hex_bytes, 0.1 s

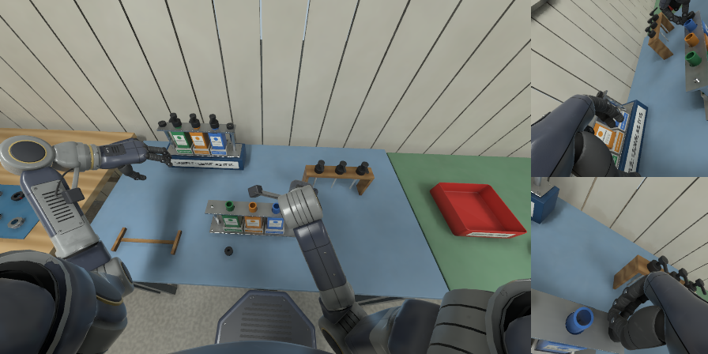R 85 525 287, 0 100 1, 31 -1 95, 0, tips 24 50 119, 23 56 125, 5 57 125, -10 43 56, -22 42 51. L -324 436 358, 13 94 32, -84 27 -47, 71, tips 15 -4 124, 24 -89 126, 6 -90 126, -10 -41 66, -22 -39 60. Base. Camera 662, 0 80 60, 100 0 0

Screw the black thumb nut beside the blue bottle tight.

7F27FA7FF8088017A5FF57E575C84381188582780787B82E8017F282F8007EF82B7FC80080380080080042E800800800800800800800800800800800800800800800800800800
